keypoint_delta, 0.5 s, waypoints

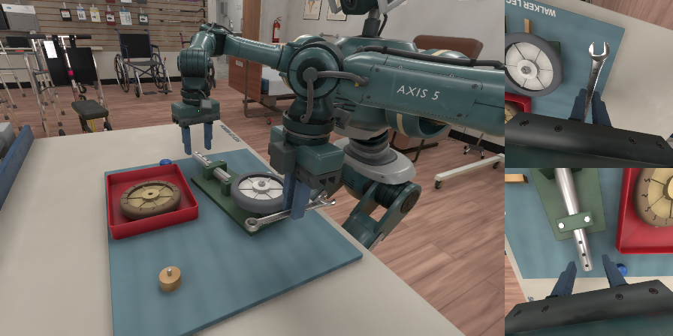R -129 302 646, -1 100 0, -78 0 -63, 48. L 79 257 341, -1 100 0, 47 1 -88, 12. Base. Camera 382, 2 48 87, 100 -5 0

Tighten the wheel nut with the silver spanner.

R408502510501499499501500500 L507586497497500512509500491 B499500500
